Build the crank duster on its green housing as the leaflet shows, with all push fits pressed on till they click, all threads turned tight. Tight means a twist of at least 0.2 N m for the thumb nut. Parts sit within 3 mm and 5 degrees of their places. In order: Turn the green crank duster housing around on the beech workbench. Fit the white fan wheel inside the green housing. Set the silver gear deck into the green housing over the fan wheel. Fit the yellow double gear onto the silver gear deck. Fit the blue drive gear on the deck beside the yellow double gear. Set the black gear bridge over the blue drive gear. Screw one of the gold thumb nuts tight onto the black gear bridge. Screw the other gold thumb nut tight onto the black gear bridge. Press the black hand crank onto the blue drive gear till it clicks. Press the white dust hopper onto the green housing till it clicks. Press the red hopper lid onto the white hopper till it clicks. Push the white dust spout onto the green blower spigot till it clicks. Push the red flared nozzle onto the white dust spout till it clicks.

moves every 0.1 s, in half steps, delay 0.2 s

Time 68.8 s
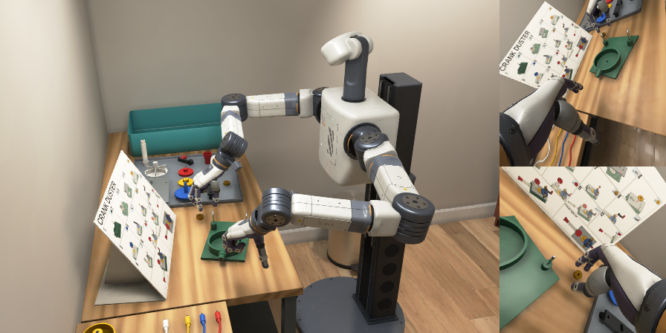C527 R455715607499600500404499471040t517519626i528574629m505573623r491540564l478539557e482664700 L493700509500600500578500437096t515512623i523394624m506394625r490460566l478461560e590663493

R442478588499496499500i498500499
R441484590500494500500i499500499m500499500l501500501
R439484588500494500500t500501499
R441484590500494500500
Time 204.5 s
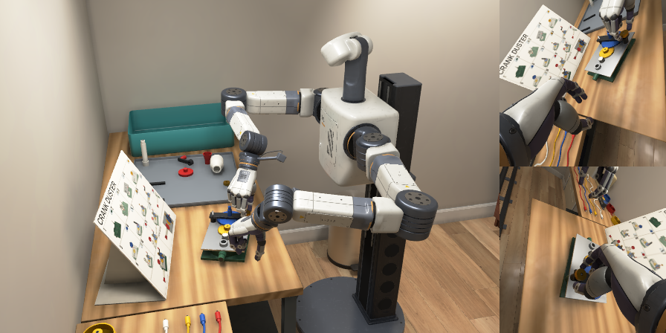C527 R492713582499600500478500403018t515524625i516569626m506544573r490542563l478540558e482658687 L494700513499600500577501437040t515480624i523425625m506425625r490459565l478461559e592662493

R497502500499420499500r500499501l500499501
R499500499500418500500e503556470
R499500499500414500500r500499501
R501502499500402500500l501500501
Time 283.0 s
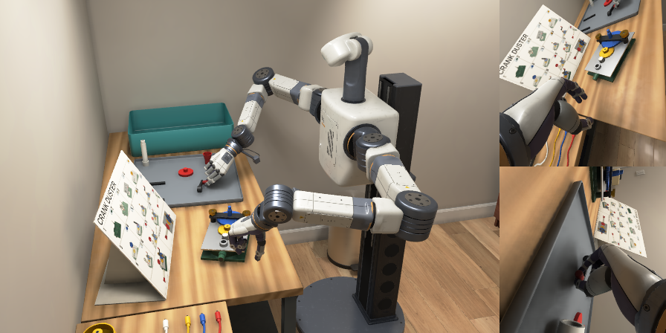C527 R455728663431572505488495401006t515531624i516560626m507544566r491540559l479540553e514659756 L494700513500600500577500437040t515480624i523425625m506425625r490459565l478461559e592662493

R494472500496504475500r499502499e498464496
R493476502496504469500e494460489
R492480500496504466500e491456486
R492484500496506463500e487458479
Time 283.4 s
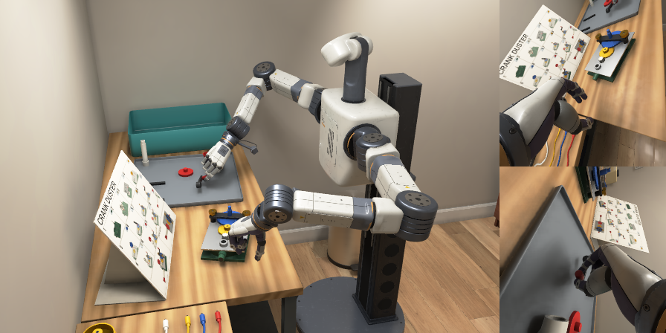C527 R454722663444583504485495401006t515531624i516560626m507544565r490542558l479541552e514651755 L494700513499600500577501437040t515480624i523425625m506425625r490459565l478461559e592662493

R492484500494506462500e488470483
R492486500494506462500e490490490
R492490500494504462500e487508491
R493492502493504463500
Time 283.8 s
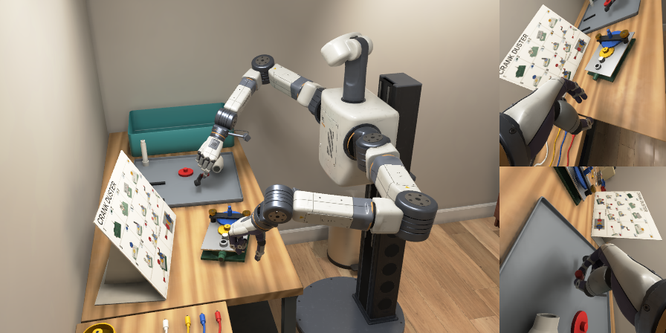C527 R453719663468595502480496402006t515531624i516560626m507544565r490542558l479541552e511645752 L494700513499600500577501437040t515480624i523425625m506425625r490459565l478461559e592662493

R492492500492504462500
R492492500492504462500
R492494500493504463500
R492496500493504463500
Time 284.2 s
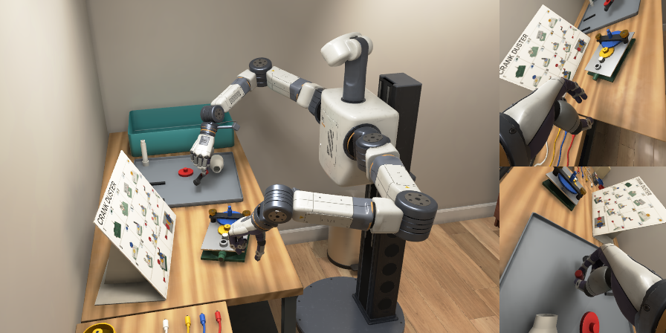C527 R452718664494600497476496403006t515531624i516560626m507544565r490542558l479541552e508649749 L494700513500600500577500437040t515480624i523425625m506425625r490459565l478461559e592662493

R492498500493504463500
R492500500493504463500
R492502503492504465500e476512475
R490502502492504465500
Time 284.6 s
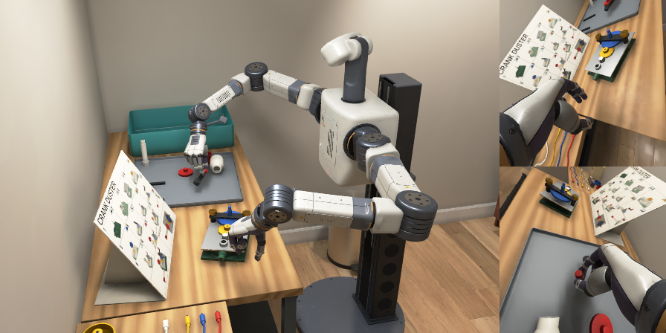C527 R451717664521597492473498404006t515531624i516560626m507544565r490542558l479541552e503652745 L494700513499600500577500437040t515480624i523425625m506425625r490459565l478461559e592662493

R490504502492504465500
R492506500490504464500e479538475
R492508503490502464500e479550475
R492510503492502465500e481550471
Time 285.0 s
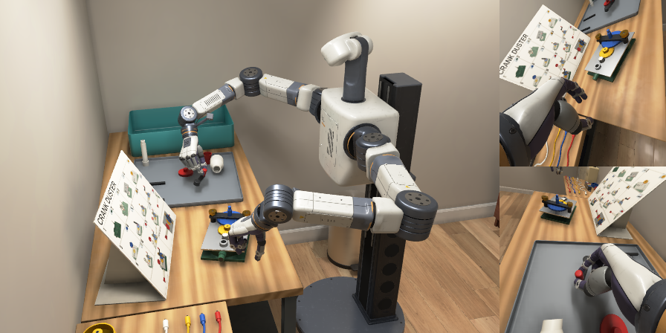C527 R450717663546588484469499405006t515531624i516560626m507544565r490542558l479541552e498657739 L495700513499600500577500437040t515480624i523425625m506425625r490459565l478461559e592662493

R493514502492502468500e485546472
R496522502493502475500e489548476
R496528502495502482500e494544480
R499530501e495534487
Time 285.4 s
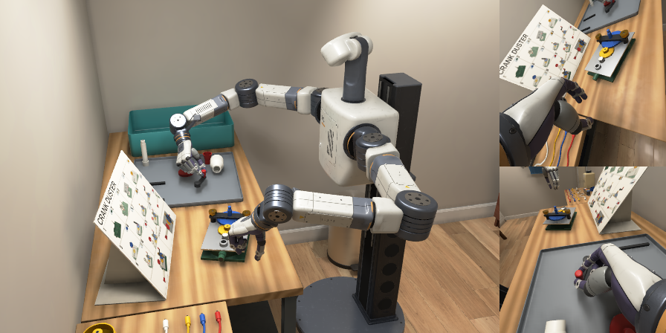C527 R449720664564574478468500405006t515531624i516560626m507544565r490542558l479541552e494668734 L494700513500600500577500437040t515480624i523425625m506425625r490459565l478461559e592662493

R500526500e500524494
hold
R500504500500500500500
hold
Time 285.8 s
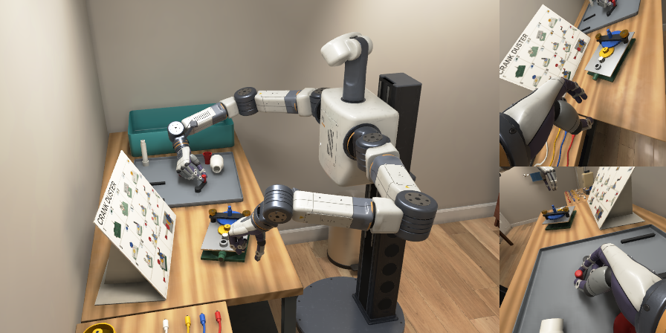C527 R449725664567571477467500405006t515531624i516560626m507544565r490542558l479541552e494673732 L494700513499600500577501437040t515480624i523425625m506425625r490459565l478461559e592662493

hold
Rt500504499i500495498
Rt500501500i500498500
Rt500499500i500501500
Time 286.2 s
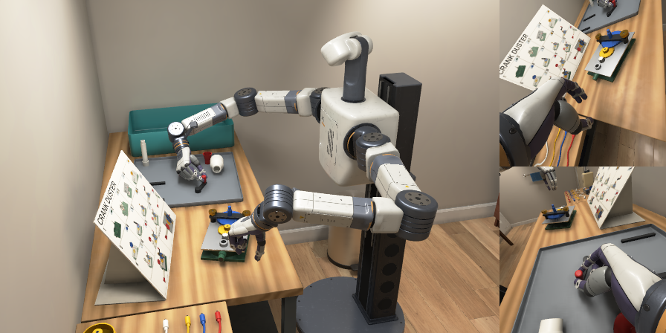C527 R449725664567570477468500405006t515531624i516560626m507544565r490542558l479541552e494673732 L494700513500600500577500437040t515480624i523425625m506425625r490459565l478461559e592662493

Rt500497500i500503500
Rt500495500i500505500
Rt500491500i499511500m500500502r500498503l500499502
Rt500495500i499508500m500501504r500499505
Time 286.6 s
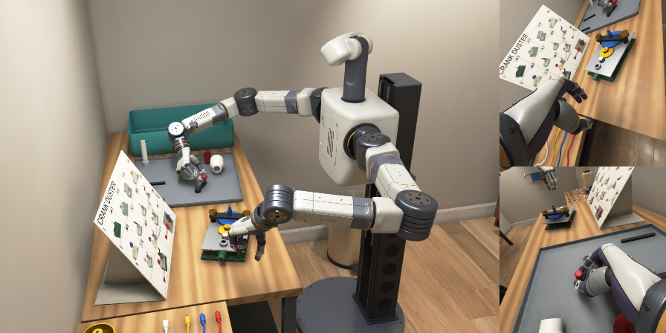C527 R449725664567571477467500405010t515528624i516563626m507544565r490542558l479541552e494673732 L494700513500600500577501437040t515480624i523425625m506425625r490459565l478461559e592662493

Rt500498500m500500505l500499505
Rr500500504
Rr500500502l501499504
R500498500m499500502r500500502l500500502
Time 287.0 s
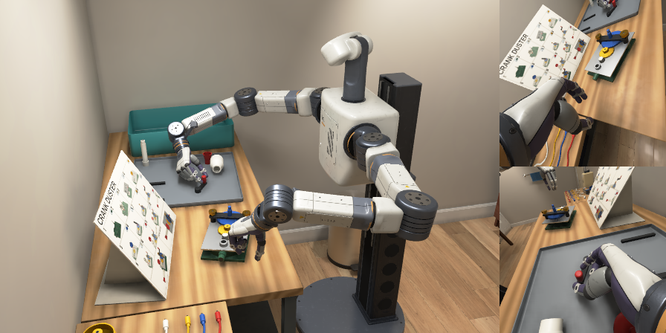C527 R449725664567571477467500405019t515523624i515571626m507544570r490541563l478540557e494673732 L494700513500600500577501437040t515480624i523425625m506425625r490459565l478461559e592662493

R497490500r500500502
R493480502m500500502l500500501
R489468503m500500502r500499501e497500497
R486462503m500500502
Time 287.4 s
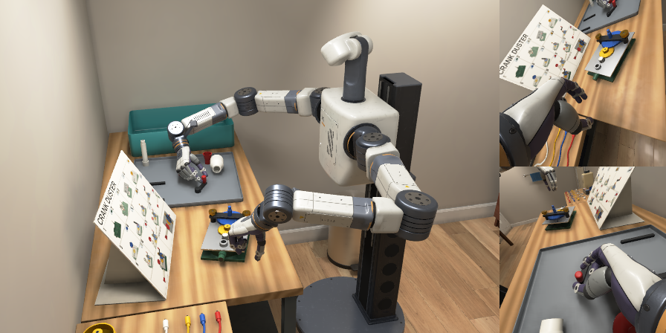C527 R449723664567571477467500405019t515523624i515571626m506544572r490541566l478539559e494673732 L494700513500600500577501437040t515480624i523425625m506425625r490459565l478461559e592662493

R487466505
R492474503m500500501
R496486502
hold
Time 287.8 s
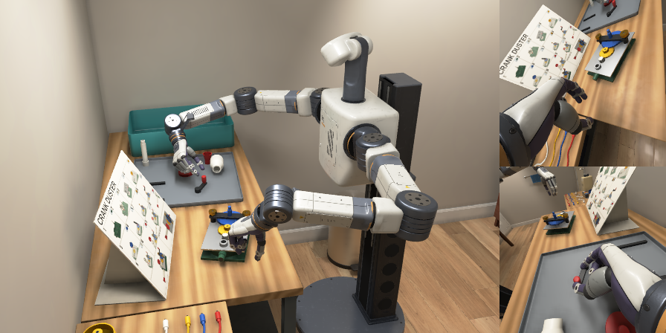C527 R446716665567571477467500405019t515523624i515571626m506544573r490540566l478539560e493671731 L494700513499600500577501437040t515480624i523425625m506425625r490459565l478461559e592662493

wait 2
Rt500499500i500501500m500500501
Rt500492501i501510501m499501512
Rt500479501i503521501m498510532
Rt500470499i506528499m498539547
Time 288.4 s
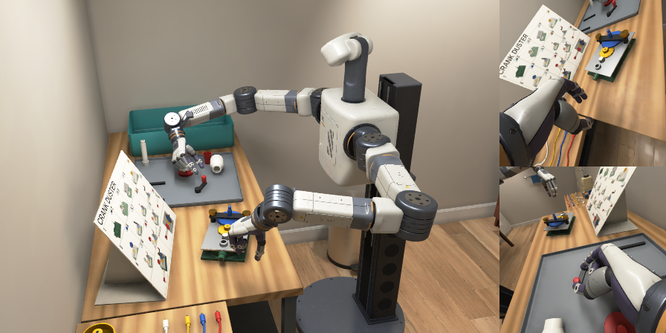C527 R446715665567571477467500405020t515523624i515572626m506543574r490540566l478539560e493671731 L494700513499600500577501437040t515480624i523425625m506425625r490459565l478461559e592662493

Rt500473498i505522498m500560538
Ri506514497m502549518
Rm502529502
hold
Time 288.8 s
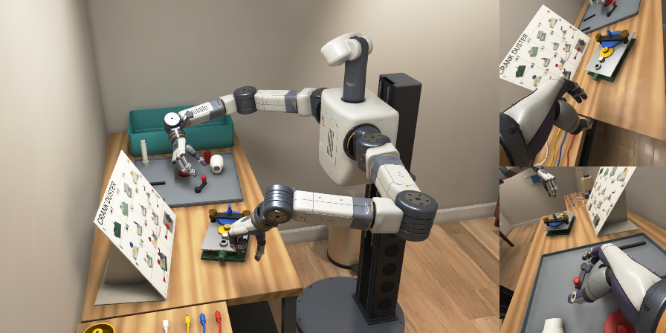C527 R446715665567571477467500405089t515491624i521602625m504589626r490540566l478539560e493671731 L494700513500600500577501437040t515480624i523425625m506425625r490459565l478461559e592662493

hold
Ri500501500
hold
hold
R501500499500506503500t500514501i500486501m500490500
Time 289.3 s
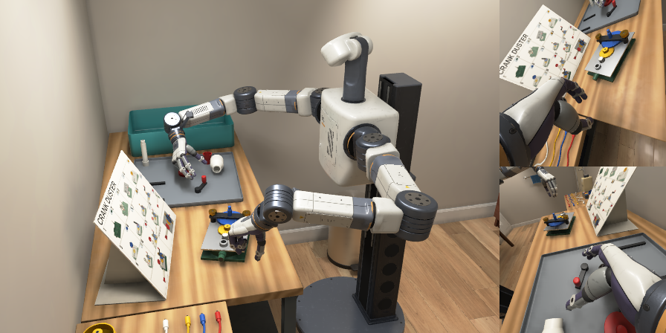C527 R446715665567571477467500405096t515488623i524606624m506606625r490540566l478539560e493671731 L494700513499600500577501437040t515480624i523425625m506425625r490459565l478461559e592662493

R500498497503512506500t500516501i500484501m500488500
R501496496505520510500t500514500i500486500m500488500
R503496494505526513500t500512500i500488500m500488500
R504494493506530514500t500514500i500487500m500488500
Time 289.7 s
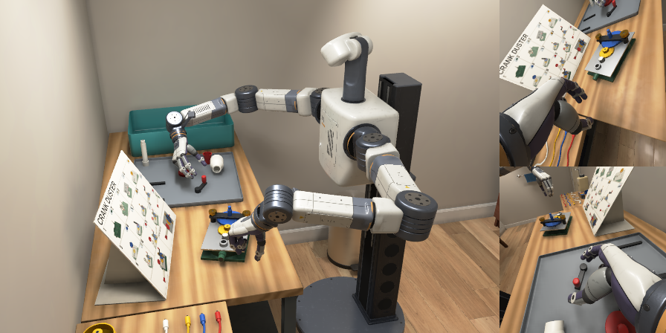C527 R446715664562574473460500408074t515503624i524591625m506595625r490540566l478539560e496670735 L494700513500600500577501437040t515480624i523425625m506425625r490459565l478461559e592662493

R503494491508534515500t500513500i500488500m500488500
R504494490509534514500t500504500i500495500m500488500
R504496490509534514500t500502500i500497500m500495500e533474538
R502496489512534514500t500502500i500498500m500495500e527468530
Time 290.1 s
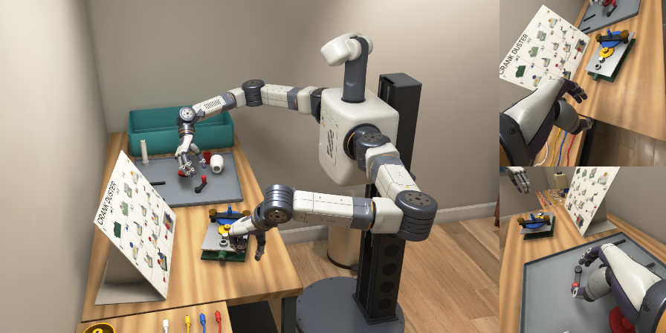C527 R446714662547581465439500421047t515517624i524577625m506580625r490540566l478539560e503667746 L494700513499600500577501437040t515480624i523425625m506425625r490459565l478461559e592662493

R502496489513536512500m501500500e521466525
R502496489515536511500m500498500
R504496487513534509500t500504500i500497500m500497500
R504494487513534509500t500499500i500501500m500499500
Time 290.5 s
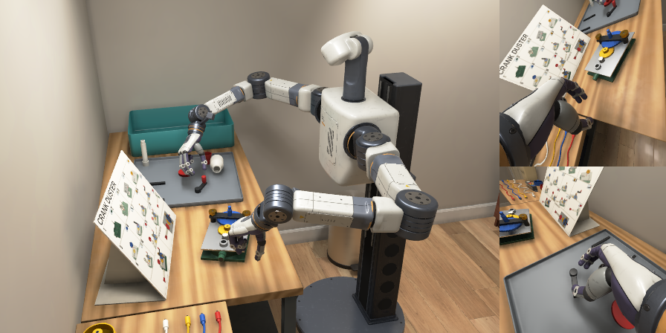C527 R446714660529588463421501439043t515518624i524575625m506577625r490540566l478539560e508660751 L495700513500600500577500437040t515480624i523425625m506425625r490459565l478461559e592662493

R504496487514534508500t500499500i500501500
R504496487516534509500i500501500
R501496487517534508500
R501496487517536505500
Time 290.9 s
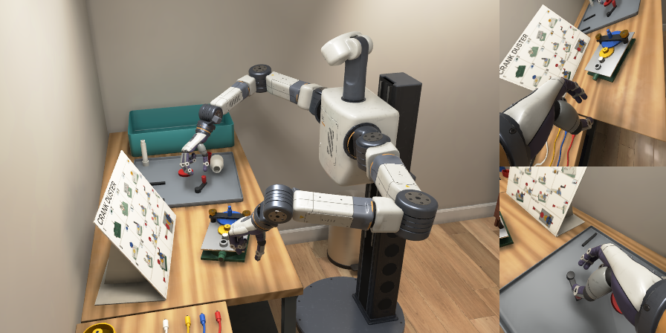C527 R446713657515593467408500460042t515518624i524576625m506576625r490540566l478539560e508653750 L495700513500600500577501437040t515480624i523425625m506425625r490459565l478461559e592662493

R499496486516536504500e475480468
R499494486516536504500e472476463
R499494486519536504500
R499494486517534502500
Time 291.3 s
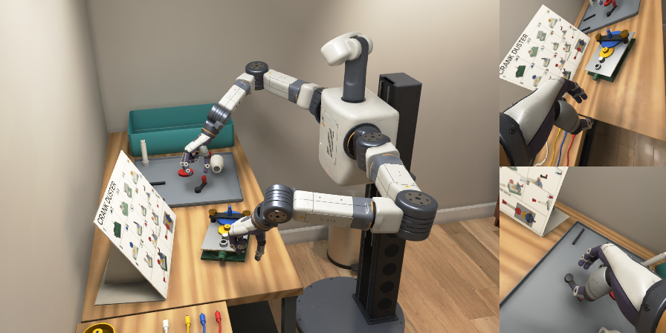C527 R446712655504597476401500485042t515518624i524575625m506576625r490540566l478539560e503649744 L494700513500600500577500437040t515480624i523425625m506425625r490459565l478461559e592662493

R499496486517534499500
R499498486517534499500
R501502484518534498500
R501508487517532497500e469482433
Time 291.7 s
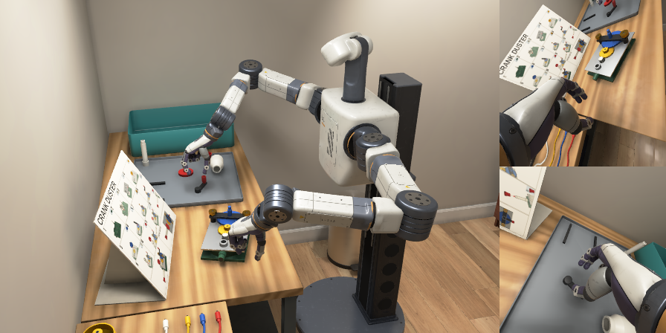C527 R446711652499599488401500511042t515518624i524575625m506576625r490540566l478539560e496645733 L494700513500600500577500437040t515480624i523425625m506425625r490459565l478461559e592662493

R501514487514528497500
R500520492510520498500
R498524496507512498500
R500520500
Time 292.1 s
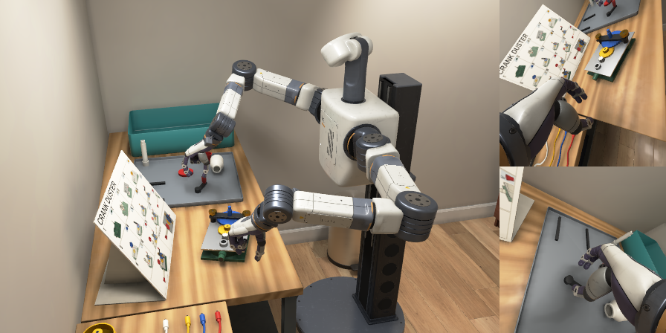C527 R446714650499600498405500531042t515518624i524575625m506576625r490540566l478539560e490643721 L494700513500600500577501437040t515480624i523425625m506425625r490459565l478461559e592662493

R500512500
hold
R500502500
hold
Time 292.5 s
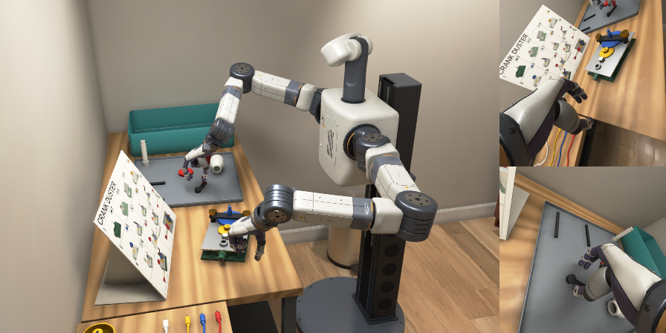C527 R446717650500600500405500533042t515518624i524575625m506576625r490540566l478539560e489644719 L494700513499600500577501437040t515480624i523425625m506425625r490459565l478461559e592662493

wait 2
R501512501500502500500
R500526503500504500500
R500536503500504500500
R499540501t500505500i500496500m500495500
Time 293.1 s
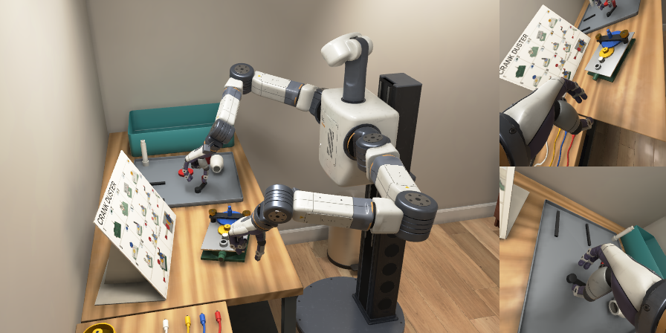C527 R446720650500600500406500534042t515518624i524575625m506576625r490540566l478539560e489646719 L495700513499600500577501437040t515480624i523425625m506425625r490459565l478461559e592662493

R500538500e494514492
R500530500t500505500i500496500m500495500
R500516500t500504500i500496500m500496500
Ri500499500m500498500
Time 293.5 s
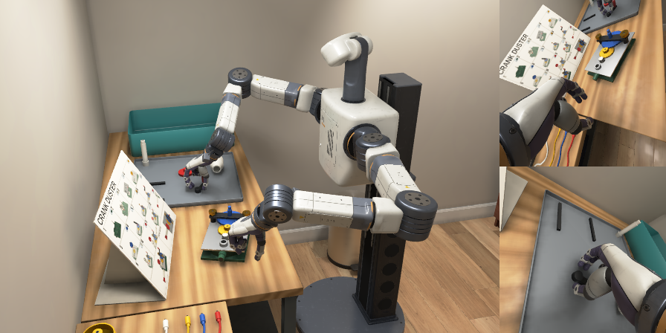C527 R446727650500600500406500535033t515522624i523571625m506571625r490540566l478539560e487649718 L494700513499600500577501437040t515480624i523425625m506425625r490459565l478461559e592662493

Ri500498500
Rt500505499i500498500m500497499r500500499l501500499
Rt500504500i500496500m500495500r500501500l501500500
Rt500504500i500496500r500500501
Ri500496500m500496500r500500501
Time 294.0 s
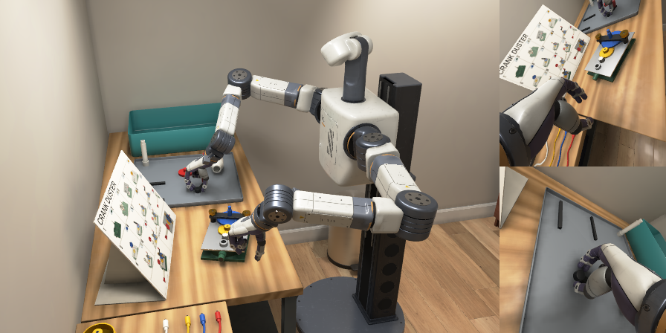C527 R446728650500600500406500535026t515527624i523568625m506567625r490540566l479539559e487650718 L494700513500600500577501437040t515480624i523425625m506425625r490459565l478461559e592662493

Rt500503500i500496500m500495500
Rt500499500i500496500m500498500
Ri500495500m500501500
Rt500504499i500499500m500498499r500500499
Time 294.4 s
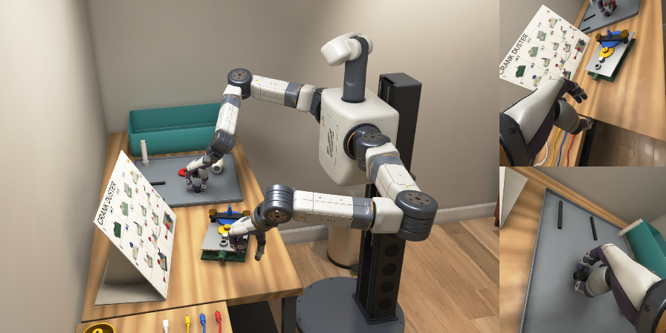C527 R446728650500600500406500535019t515529624i524564625m506563626r490540566l479539560e487650718 L494700513500600500577501437040t515480624i523425625m506425625r490459565l478461559e592662493

Rt501512497i499498499m500495498r500500497l500500498
hold
Rt501509498r500500497l501500497
Rt501509498i500495498m500495498r500500497
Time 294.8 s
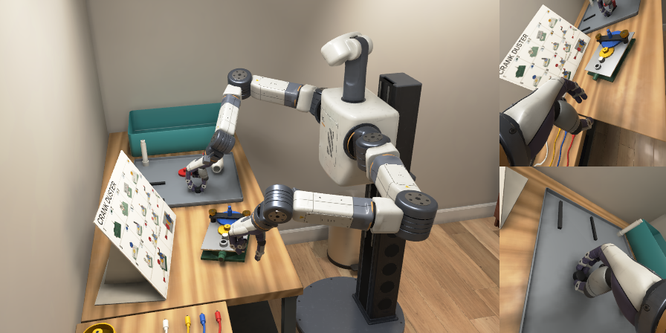C527 R446728650500600500406500535018t515530624i523563626m506562625r490540565l479539558e487650718 L494700513499600500577501437040t515480624i523425625m506425625r490459565l478461559e592662493

Rt501511497i500494498m499494498r500500497l501501497
Rr500500497
Rt500512497r500500497l500500498
R500498500m500494498l500500498
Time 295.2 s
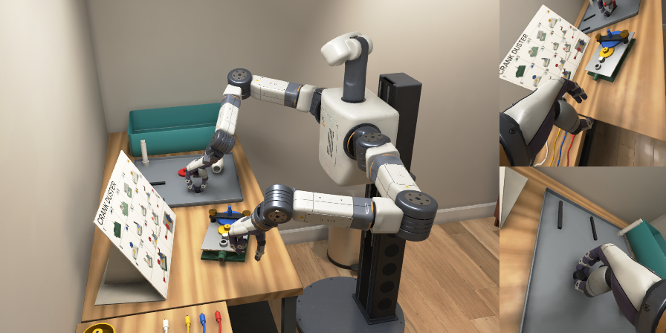C527 R446728650500600500406500535017t516530624i524562625m506562625r490540561l479540555e487650718 L494700513499600500577501437040t515480624i523425625m506425625r490459565l478461559e592662493

R501484496t501513497r500501497l500500498
R507468487i499494498l500501498
R517454467500496500500t501513496m500493497
R528444447500494500500t501513496r500501499l500501499
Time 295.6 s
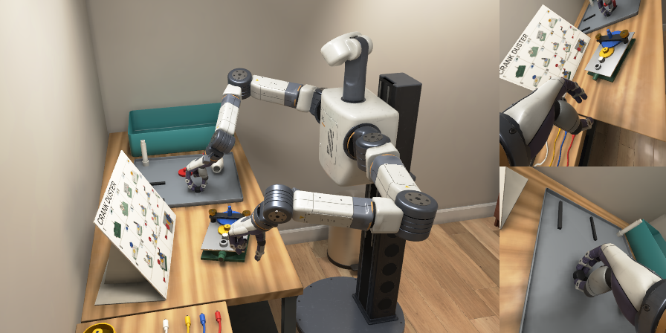C527 R446726650500600500406500535016t515531624i524562625m506562625r490540558l479540553e487648717 L494700513500600500577500437040t515480624i523425625m506425625r490459565l478461559e592662493

R536440429500494500500t501514496l500501499e493466449
R540442419500492500500i498493498r499501499e493462437
R542448414500492500500m500492497r499501499e493468431
R544452412500492500500e495474427
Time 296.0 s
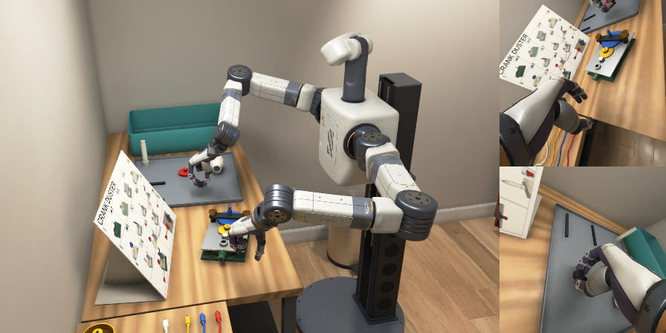C527 R452714638500600500405500531016t515531624i524562625m506562625r490541557l478541551e486642708 L494700513500600500577500437040t515480624i523425625m506425625r490459565l478461559e592662493

R545458411500490500500t501515495r500501499e497476424
R545460408500490500500e501478419
R546464406500490500500t501516495e506480418
R546470406499490499500i499492498
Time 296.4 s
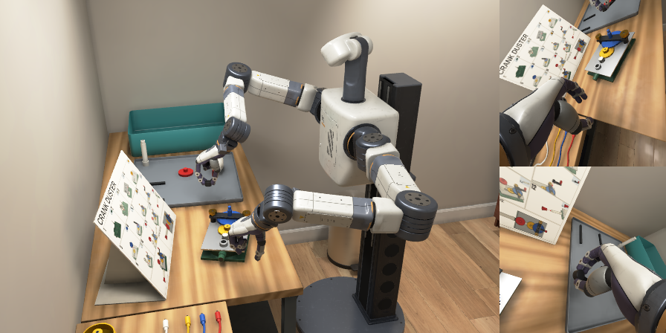C527 R462704618499600500403499524016t515531624i523562625m506562625r490542556l478541551e485636691 L494700513500600500577500437040t515480624i523425625m506425625r490459565l478461559e592662493

R546476406499490499500
R546482406500492500500
R544496412500492500500
R540510422500492500500e509532429
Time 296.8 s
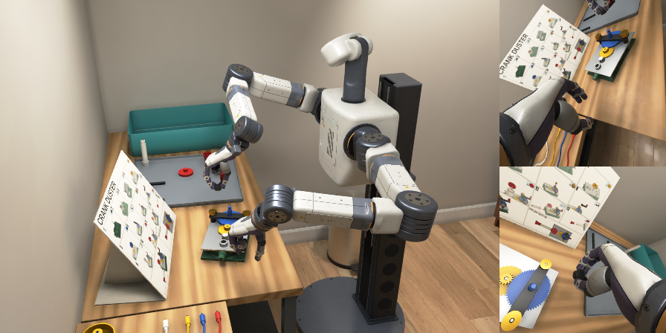C527 R471698598500600500402500517016t515531624i524562625m506562625r490543556l478541551e488635673 L494700513500600500577500437040t515480624i523425625m506425625r490459565l478461559e592662493

R526518448e500550453
R512522476500498500500e494552478
R503518491
R501510499
